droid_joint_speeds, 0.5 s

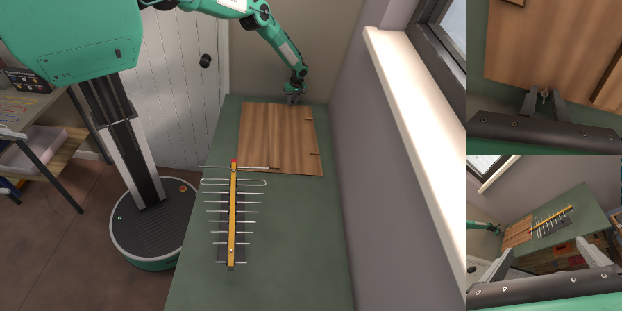R joints -16 37 23 142 -86 78 -10, 363 -233 471, 33 82 -47, 74 -53 -40, 110. L joints -17 67 -43 33 137 -40 78, 93 859 21, 0 0 -100, -48 -88 0, 24. Torso joints 929. Base. Camera 911 -9 908, -56 34 -76, 51 86 1

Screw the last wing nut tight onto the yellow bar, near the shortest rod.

[0.00, 0.00, 0.00, 0.00, 0.00, 0.00, 0.00, 0.00, 0.00, 0.00, 0.00, 0.00, 0.00, 0.00, 0.00, 1.00, 0.000, 0.000, 0.000, 0.000]
